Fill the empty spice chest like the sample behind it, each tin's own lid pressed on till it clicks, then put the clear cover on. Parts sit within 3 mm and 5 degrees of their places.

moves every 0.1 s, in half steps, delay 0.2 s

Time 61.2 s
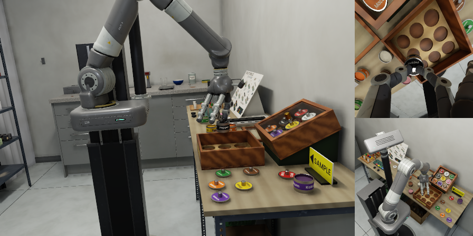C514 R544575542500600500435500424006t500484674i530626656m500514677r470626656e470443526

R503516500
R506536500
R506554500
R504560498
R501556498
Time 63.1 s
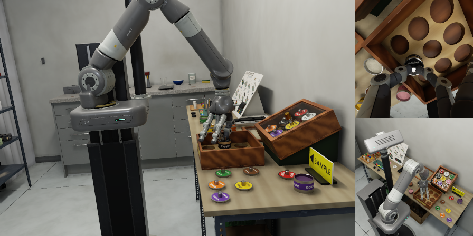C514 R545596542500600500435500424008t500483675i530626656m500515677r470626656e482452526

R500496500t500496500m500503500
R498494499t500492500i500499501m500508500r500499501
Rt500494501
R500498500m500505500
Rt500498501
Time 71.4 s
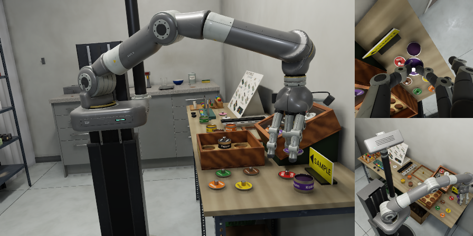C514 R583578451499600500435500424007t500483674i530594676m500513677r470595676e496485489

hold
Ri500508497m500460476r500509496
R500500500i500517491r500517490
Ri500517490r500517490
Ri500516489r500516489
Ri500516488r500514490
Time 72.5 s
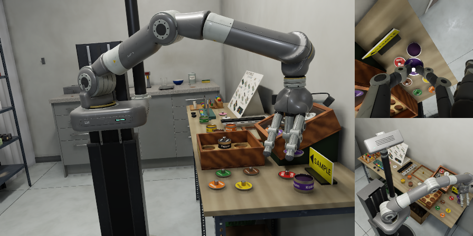C514 R584579451500600500435500424007t500483674i530624657m500513677r470625657e496484489

R511530491
R520544483
R527550478
R523552480
R515548486
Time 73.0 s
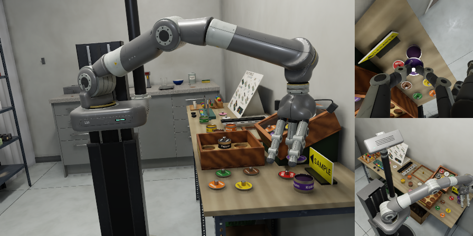C514 R586584449500600500435500424007t500483674i530626655m500513677r470621660e498491488

R505536494
R501524498
R500516500
R500512500
R500506500
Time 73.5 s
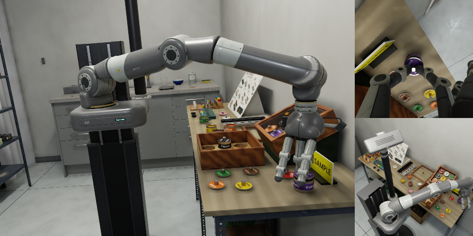C514 R589596446500600500435500424007t500483674i530626655m500513677r470621660e502505487

hold
hold
R500510500r500506494
R500518500
R500526500
R500532500r500506494
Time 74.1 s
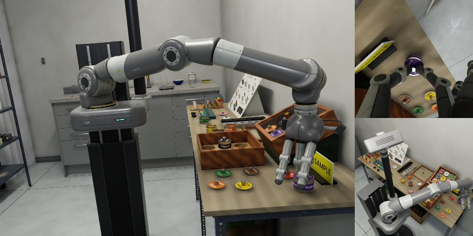C514 R590597446500600500435500424007t500483674i530626655m500513677r470621660e502505487

hold
Rr500506494
R498522499
R498514499
R500508500
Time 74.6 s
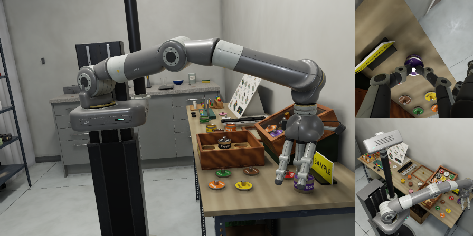C514 R590598446501600500435501424007t500484674i530626655m500513677r470622659e503506486

R500502500
R500500500
hold
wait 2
R498494499
R498476499
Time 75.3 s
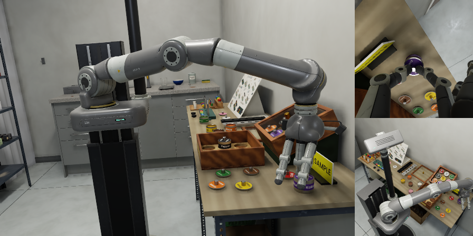C514 R590597446500600500435500424007t500484674i530626655m500513677r470623659e503506487

R497452503
R488428514e482438500
R478416528
R465424544
R453442557
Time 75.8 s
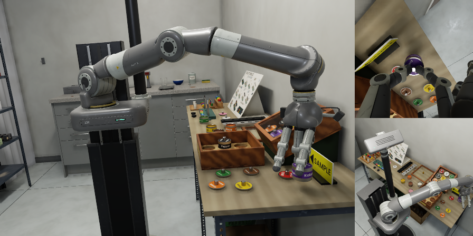C514 R588586448500600500435500424007t500484674i530626655m500513677r470623659e500498487

R445454566
R437464575
R431476586
R426484595
R423492595502498501500
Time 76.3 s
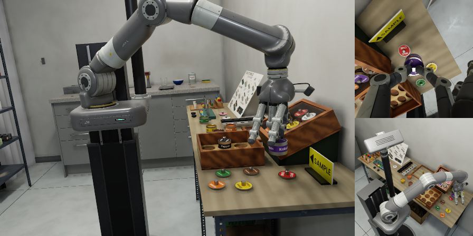C514 R574572465501600500435500424007t500484674i530626655m500513677r470623659e488469494

R423496595
R423498595
R423500595
R423500595
R426498595
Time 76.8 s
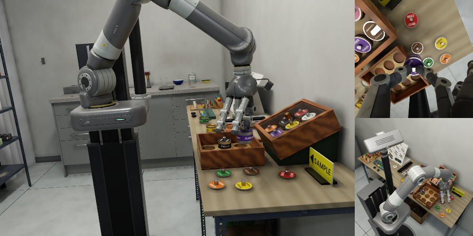C514 R553571492501600500436500423007t500484674i530626655m500513677r470623659e473449506

R427498590
R432500584
R443502572
R452504559
R466508542
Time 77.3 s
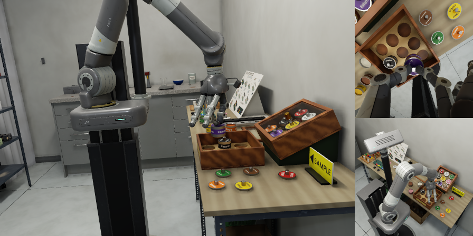C514 R534571516501600500436500423007t500484674i530626655m500513677r470623659e459438518

R484516521
R495520506
R500514500
R500504500
hold
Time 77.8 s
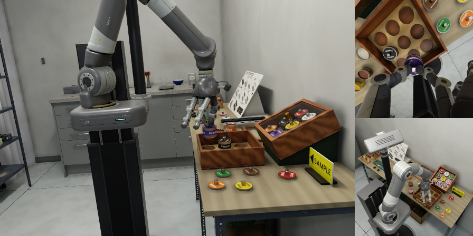C514 R528575524500600500436500423007t500484674i530626655m500513677r470623659e456436522

hold
R500518500
R500538500
R500554500
R500558500
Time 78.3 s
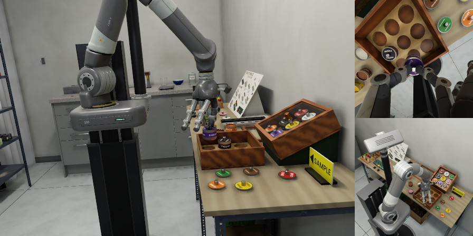C514 R528578524500600500436500423007t500484674i530626655m500513677r470623659e458437521

R499556502
R499548502
R498534499
R498522499e515512489
R498516499e511510491
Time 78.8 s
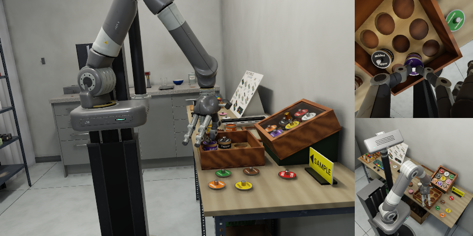C514 R528592524500600500436500423007t500484674i530626655m500513677r470623659e469443519

R498516499
hold
hold
R500502500
hold
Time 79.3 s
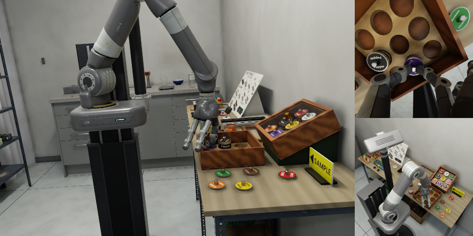C514 R528596524500600500436500423007t500484674i530626655m500513677r470623659e472445518

Rt500520491m500468484r500505496
Rt500507498m500488496r500502499
R500498500t500499500m500501500r500499501
Rt500498500m500502500
Rt500497499m500502499
R498496499t500496500m500503500
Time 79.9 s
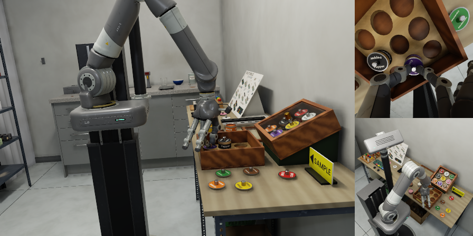C514 R528596524500600500436500423010t500482675i530626655m500515678r470624658e472445518

R498494499t500492500i500499501m500508500r500501499
Rt500494501
R500498500r500502498
hold
hold
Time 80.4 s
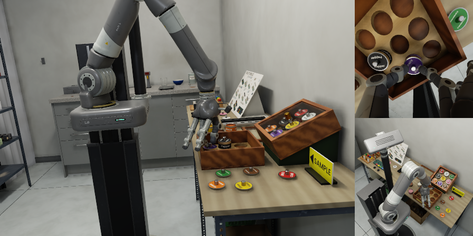C514 R527595524500600500436500423025t500475675i530625656m500523677r470622659e471445518

R500480500t500503501m500497501
R504460495t500506498i500497503m500490497r500501499
R518456476500504500500t500502500i500500501m500498500r500503497
R535466454500510500500t500508497i500498502m500489496r500501499
R556480427500518500500t500515495i500494505m500478491r500498501
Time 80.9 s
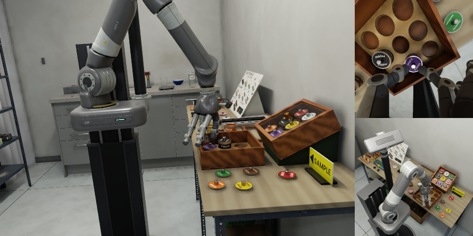C514 R528589523500600500436500423018t500477675i530624657m500519677r470622660e468443518

R567492410502522501500t500502500i500500499m500497500r500503497
R571498403500526500500t500494503i500505496m500511505
R571500403500528500500i500503497r500503497
R566500409500524500500i500503497r500503497
R560502419498520499500i500505496
